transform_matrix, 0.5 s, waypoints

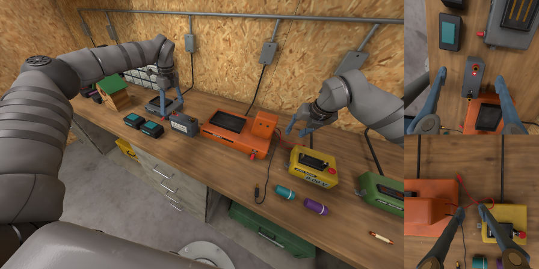R 590 -278 136, 37 -5 -93, -13 -99 0, 36. L 636 288 151, 0 0 -100, 95 -30 0, 124. Camera 100 18 530, 69 15 -70, 22 -98 0
right matrix: 0.919 -0.126 0.373 0.590 -0.117 -0.992 -0.048 -0.278 0.376 0.000 -0.926 0.136; gripper: 0.036
left matrix: 0.301 0.954 -0.004 0.636 0.954 -0.301 0.002 0.288 0.001 -0.005 -1.000 0.151; gripper: 0.124

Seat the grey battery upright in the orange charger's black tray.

right matrix: 0.919 -0.126 0.373 0.590 -0.117 -0.992 -0.047 -0.278 0.376 0.000 -0.927 0.136
left matrix: 0.299 0.954 0.002 0.634 0.954 -0.299 0.002 0.263 0.002 0.001 -1.000 0.137; gripper: 0.095
